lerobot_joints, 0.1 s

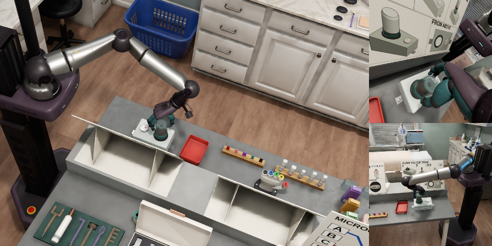R joints -45 85 -71 62 -129 -103 -43, 547 97 983, 1 -1 -100, -87 -49 0, 65, tips 15 7 124, 24 86 126, 6 87 125, -10 40 66, -21 39 59. Torso joints 830. Base. Camera 799 -988 2514, -8 59 -80, 96 27 10
{"j1.pos": -45.4, "j2.pos": 84.9, "j3.pos": -71.2, "j4.pos": 62.0, "j5.pos": -129.1, "j6.pos": -102.6, "j7.pos": -43.0, "grip.pos": 67, "thumb_x.pos": 15.4, "thumb_y.pos": 6.9, "thumb_z.pos": 124.4, "index_x.pos": 24.3, "index_y.pos": 86.4, "index_z.pos": 125.6, "middle_x.pos": 6.2, "middle_y.pos": 86.5, "middle_z.pos": 125.2, "ring_x.pos": -9.8, "ring_y.pos": 40.0, "ring_z.pos": 65.7, "little_x.pos": -21.2, "little_y.pos": 39.5, "little_z.pos": 59.3, "t1.pos": 830.4, "forward.pos": 0.0, "left.pos": 0.0, "turn_left.pos": 0.0}

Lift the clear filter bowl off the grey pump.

{"j1.pos": -35.0, "j2.pos": 80.1, "j3.pos": -61.3, "j4.pos": 59.5, "j5.pos": -121.2, "j6.pos": -107.4, "j7.pos": -11.2, "grip.pos": 67, "thumb_x.pos": 15.4, "thumb_y.pos": 7.1, "thumb_z.pos": 124.4, "index_x.pos": 24.3, "index_y.pos": 86.2, "index_z.pos": 125.6, "middle_x.pos": 6.2, "middle_y.pos": 86.5, "middle_z.pos": 125.2, "ring_x.pos": -9.9, "ring_y.pos": 40.2, "ring_z.pos": 65.5, "little_x.pos": -20.8, "little_y.pos": 39.6, "little_z.pos": 58.9, "t1.pos": 829.9, "forward.pos": -0.1, "left.pos": 0.1, "turn_left.pos": 0.0}
